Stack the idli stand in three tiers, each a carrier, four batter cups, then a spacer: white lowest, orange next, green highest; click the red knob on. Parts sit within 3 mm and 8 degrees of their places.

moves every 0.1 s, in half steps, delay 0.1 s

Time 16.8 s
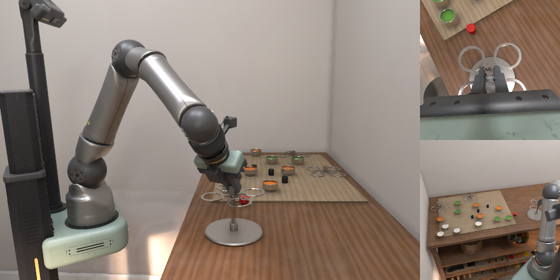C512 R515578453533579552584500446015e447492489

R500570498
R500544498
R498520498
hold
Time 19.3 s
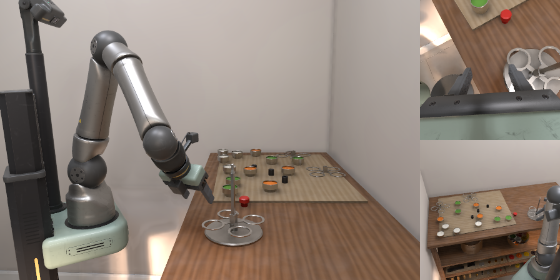C512 R491586470533577555586500449068e430484494

R512498621502496500500
R516498619
R518496619502498498500
R520496619504496498500
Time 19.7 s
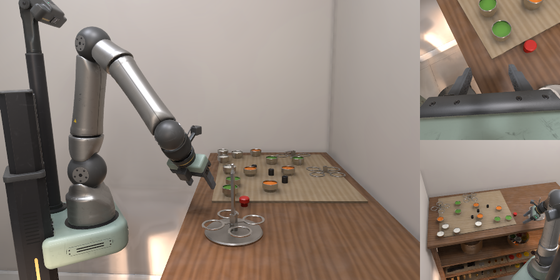C512 R494586497532576556587500451068e418481500

R520496619
R522496619502498498500
R520496619502498498500
R522498619504496498500
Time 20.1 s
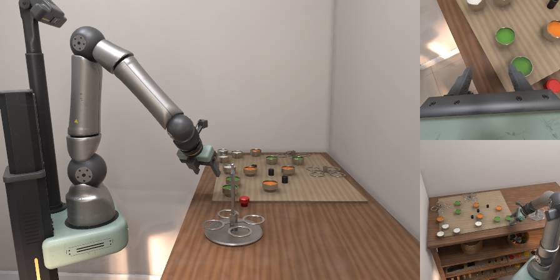C512 R498585524531575558588500453068e414480503

R522498619
R522498619502498500500
R522496619502498498500
R522498619504496498500
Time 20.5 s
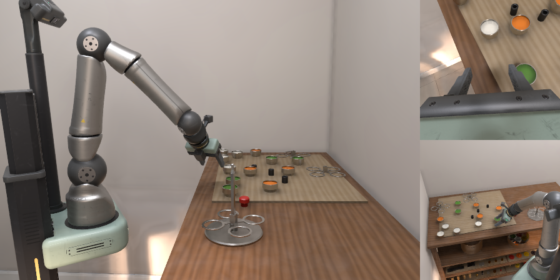C512 R502585551530574560589500455068e418481508

R522498619
R524496619502498498500
R522496619502498498500
R524496619504498498500
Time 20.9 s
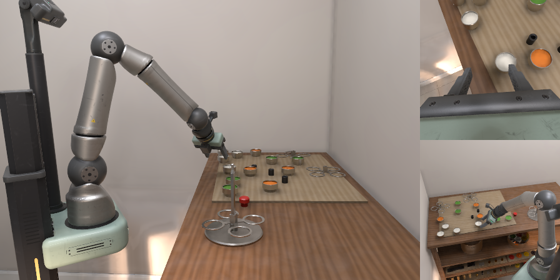C512 R507584578529573562590500457068e426483515

R524496619504496498500
R522496617
R520498605502498498500
R517498589502498498500
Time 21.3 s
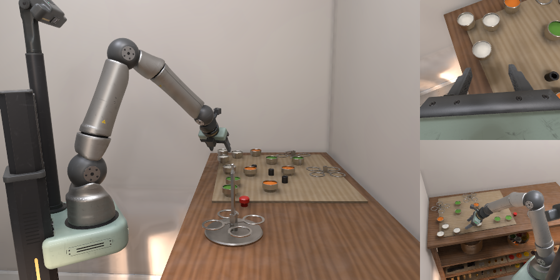C512 R511583604528572564591500459068e434487526

R514498561
R509498536
R503498516
R502500504
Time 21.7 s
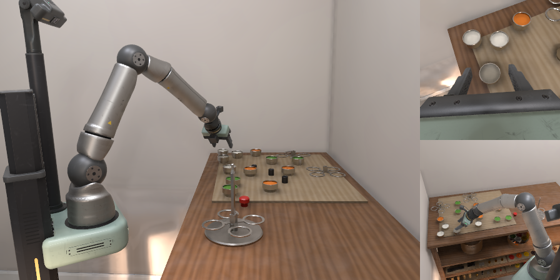C512 R514583619528571564592500460068e438491534

hold
hold
R502514506
R503528514
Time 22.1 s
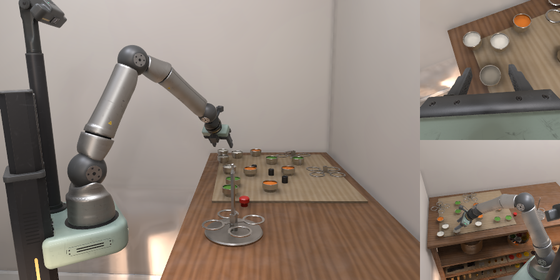C512 R514583619528571565592500460068e439491534

R504546512
R502556504e534520511
R500548502e528518507
R498530502e520512503
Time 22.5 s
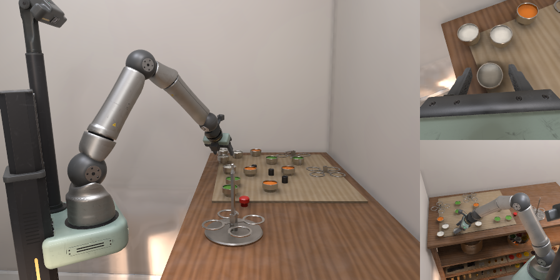C512 R515594621528571564592500460068e444495537

R500514498e510506500
Re502502500
R500500500
R500500500500498500475
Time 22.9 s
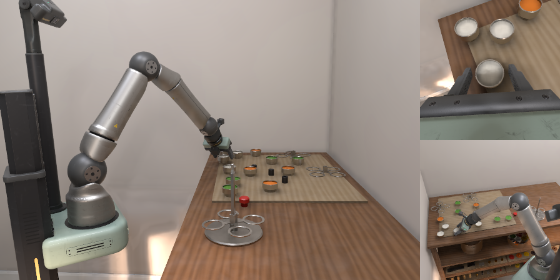C512 R515597621528571565592500460068e447497537

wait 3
R500502502
hold
hold
R500488500
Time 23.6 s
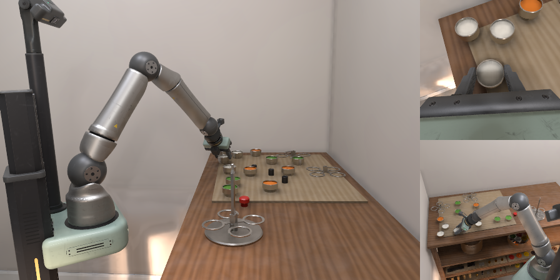C512 R515597621528571565592500461051e447497537

R500472498
R499456482
R495452460500502500500
R491460426502504500500
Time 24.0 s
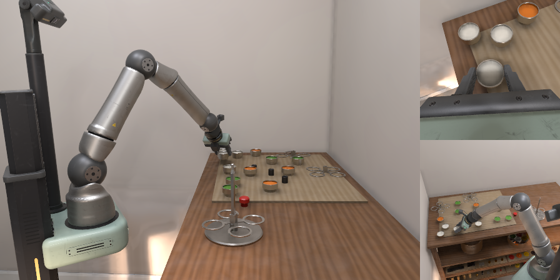C512 R514591620528571565592500461051e443494536

R488476395500504500500
R486488379500504500500
R485496377500504500500
R485498375500504500500
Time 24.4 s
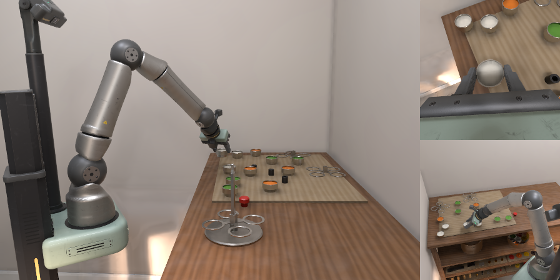C512 R512585599530570564591500458051e434487524

R485500375500504502500
R485500375498504502500
R487498375498504500500
R485498373500504500500
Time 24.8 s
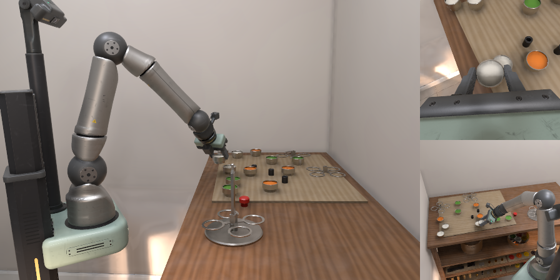C512 R509584571532571563589500455051e425483513

R485498373500504500500
R487498375500504500500
R487498373
R487500373498504502500
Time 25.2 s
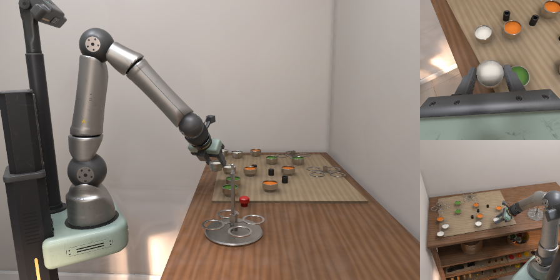C512 R505584543535570562588500452051e419481506

R487498373498504502500
R487498373500504500500
R487500373500504500500
R487498375498504500500
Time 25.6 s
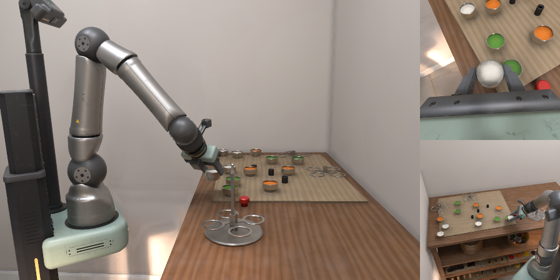C512 R502583515536570561586500449051e418481502

R487498373498504500500
R487498373500504502500
R491500374500504502500
R495500374500504500500
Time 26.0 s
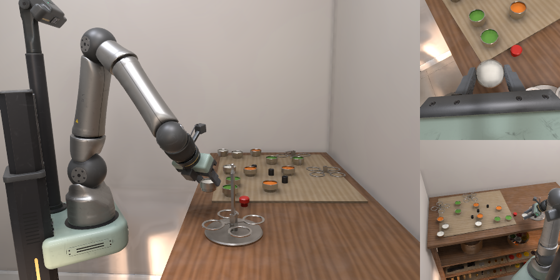C512 R499582487538570560584500446051e425482497

R501498376500506500500
R508498388
R513500406498504500500
R516500435
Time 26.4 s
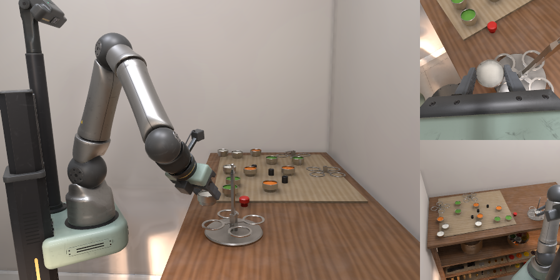C512 R499582459540571559583501444051e438488488

R515498463
R511500484
hold
hold
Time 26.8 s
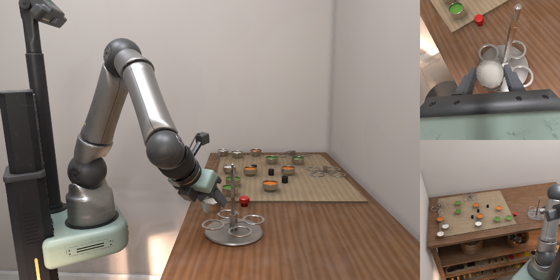C512 R502582449540571558582500443051e443491483

hold
hold
R500514500
R500530500
R500540500
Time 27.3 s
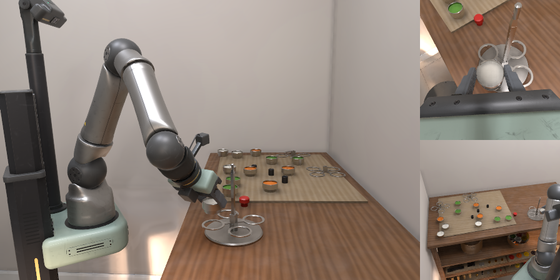C512 R501583450541571558582500443051e444491483

R500540500
R500534500
R500526500500502500510
R500514500
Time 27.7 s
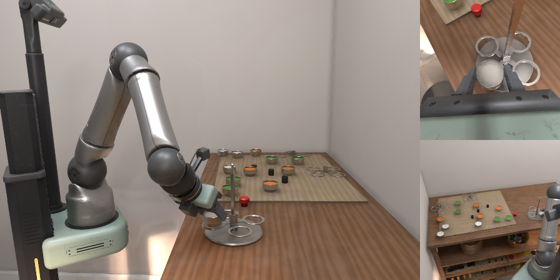C512 R502592450541571558582500443051e448494480

hold
hold
hold
hold
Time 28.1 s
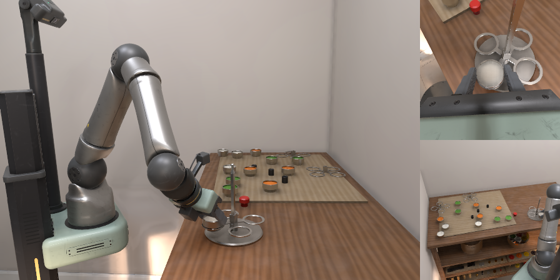C512 R502594450541571557581500442051e449495480

hold
hold
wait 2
R496486498
R494472496
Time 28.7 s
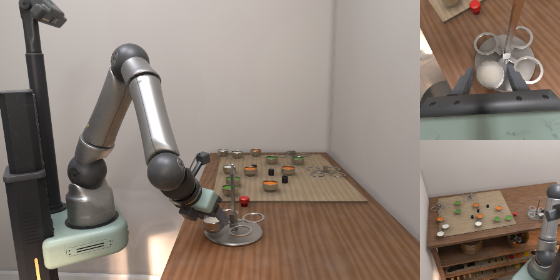C512 R502593450541571557581500442061e449495480

R494462500500498500500
R496460508
R499474530500496500500
R504490556500494500500
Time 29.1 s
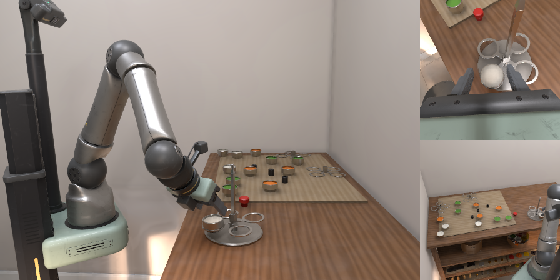C512 R500586450541571558582500443061e444492482

R507498584498492502500
R506500606498490502506
R510500618498490502500
R510500620498490502500
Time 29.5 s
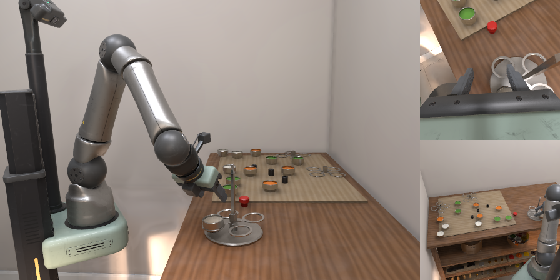C512 R502585468536572559585500448067e438487490

R507498622498488502500
R507498622498488502500
R509498622498490500500
R510498620498490500500
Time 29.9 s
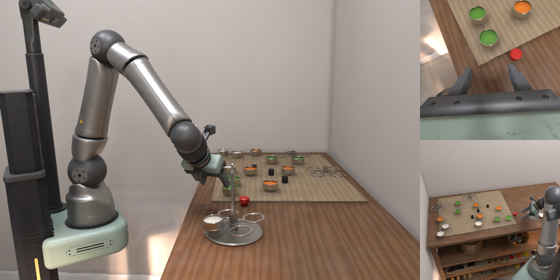C512 R504585495530574561589500455067e429483499

R508500620496488502500
R507500622496488502500
R509498622498490500500
R510498620498490500500
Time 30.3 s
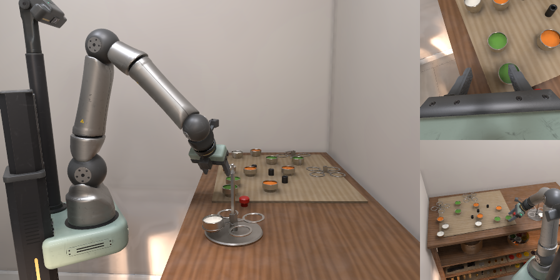C512 R506585523524576561593500463067e424482504

R510498620498488500500
R509498622498488500500
R507498622498490502500
R508498620498490502500
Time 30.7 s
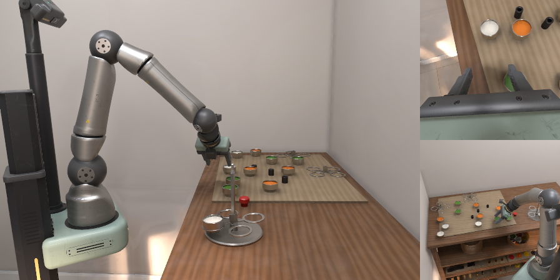C512 R508584550519577561596500471067e426482510

R510498620498490500500
R509500622498488500500
R507500622498488500500
R508498620498490500500
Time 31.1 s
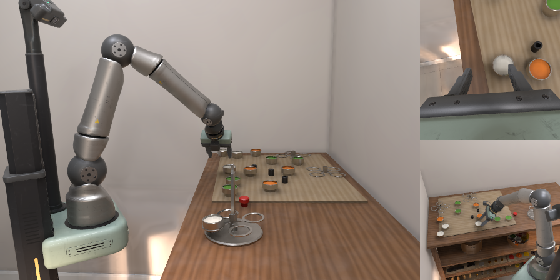C512 R510584578513578561598500479067e433485518

R510498620498490500500
R510500620498490500500
R509500622498490500500
R509498622498488500500
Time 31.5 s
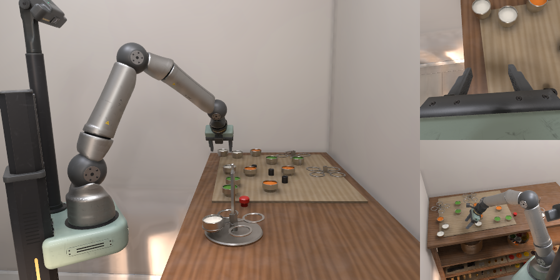C512 R512584605507580560599500488067e440491530

R509498622498488500500
R508498618498490500500
R508498606498492498500
R509500590498492498500
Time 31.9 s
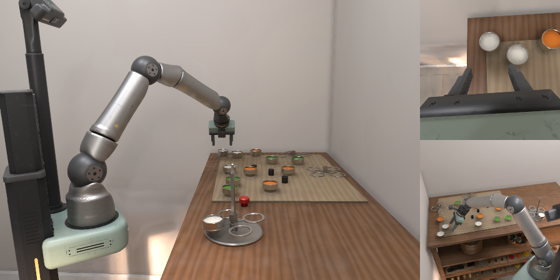C512 R513583633501581558600501496067e447501546

R504500564500494500500
R503500538
R503496516
R502500504
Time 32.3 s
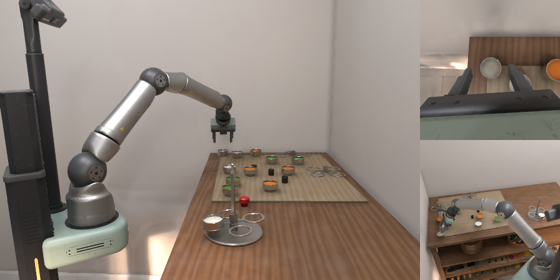C512 R514583648499582557600500501067e451510555

R500500500
hold
R500500502500498500500
R500512508
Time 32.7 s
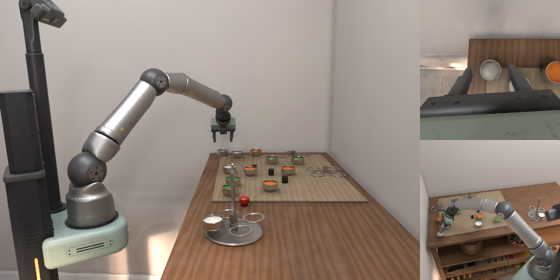C512 R515583648499582558600500501067e451510556

R499528514
R497546514
R498556510
R500548504
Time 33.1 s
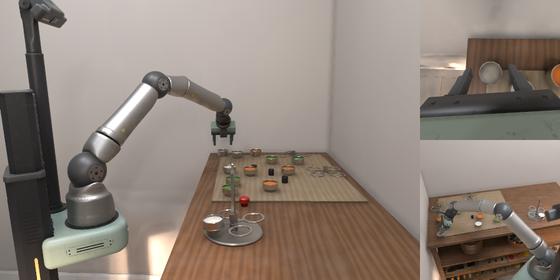C512 R514589651499582557600500502067e452513558

R500532500
R500514500
R500504500
hold
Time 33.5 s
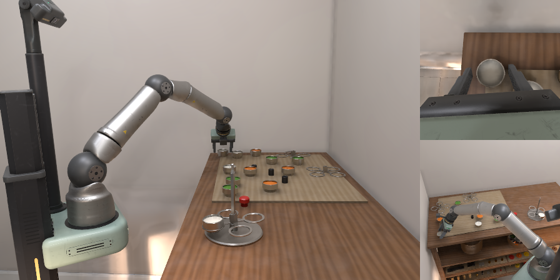C512 R514597651499582558600500502067e454515559

R500500500500500500475
hold
R500502500
hold
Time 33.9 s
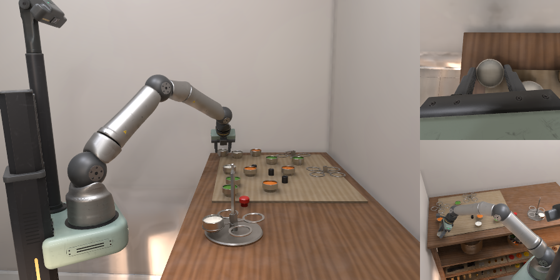C512 R514597651499582558600500502052e454515559

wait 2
R500488500
R500472496
R503456482
R505452460
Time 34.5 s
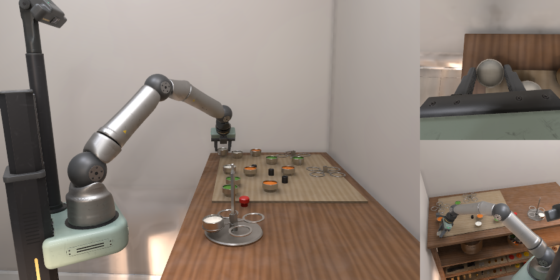C512 R514594651499582558600500501052e453514559

R511462426e483456459
R514474396e486450445
R514486382e492452434
R517494377
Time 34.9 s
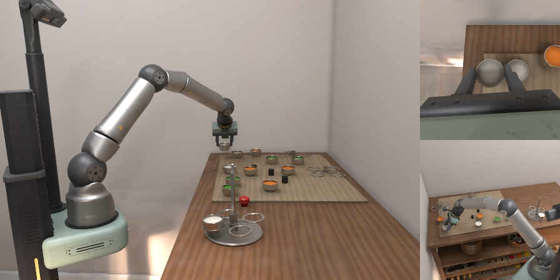C512 R516586636499582558600500501052e450505549

R515498376
R515498376
R517498377
R517498377
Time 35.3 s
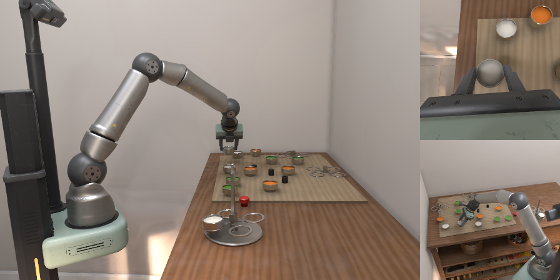C512 R520585608499582558600500501052e449497535

R517498377
R517498377
R517498377
R517498377
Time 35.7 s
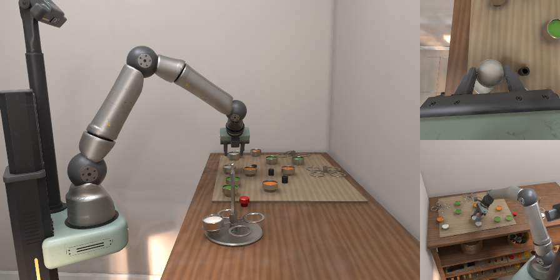C512 R523585580499582558600500501052e448493523

R515498376
R517498377
R517498377
R517498377
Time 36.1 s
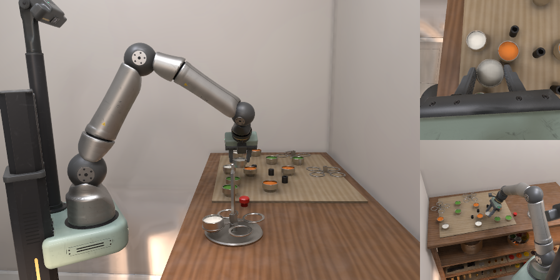C512 R527584552499582558600500501052e449491514

R517498377
R517498377
R517498377
R517498375
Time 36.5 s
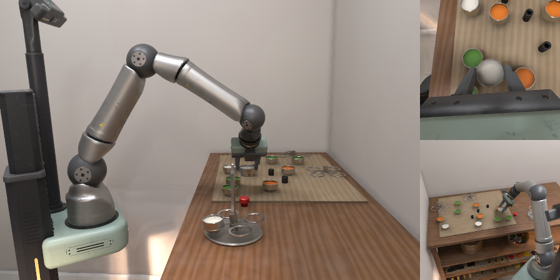C512 R531583524499582558600500501052e453493506

R517498377
R515498376
R517498377
R517498377
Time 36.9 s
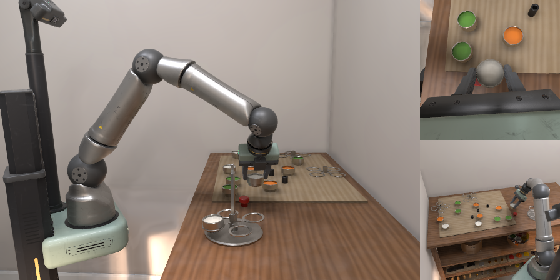C512 R535583492499582558600500502052e462500493

R516498379
R515498376
R509500378
R496500384
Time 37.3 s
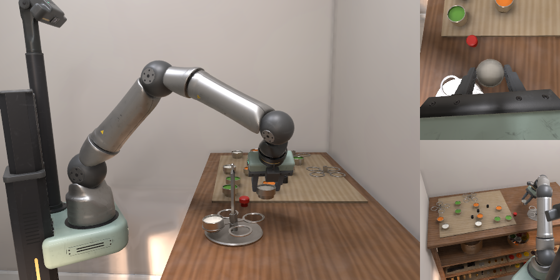C512 R538582468499582558600500502052e467507483

R470500401
R441498422
R422498445
R417500463
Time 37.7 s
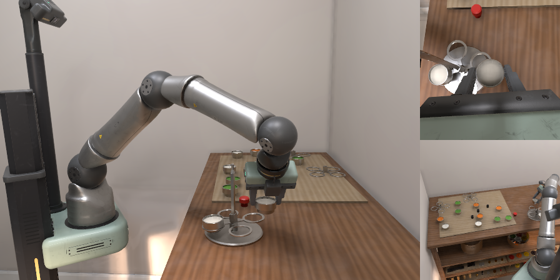C512 R531582446499582558600500501052e467512471

R437500480
R462498489
R484500495
hold
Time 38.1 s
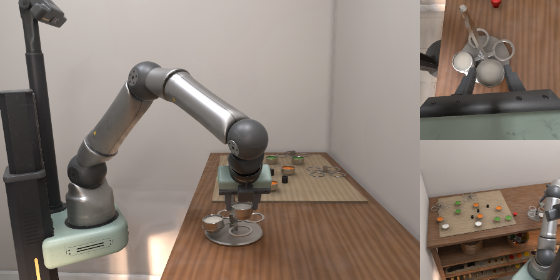C512 R517582440499582558600500501052e461507471

R500500500
hold
R500502500
R500514500
R500528500
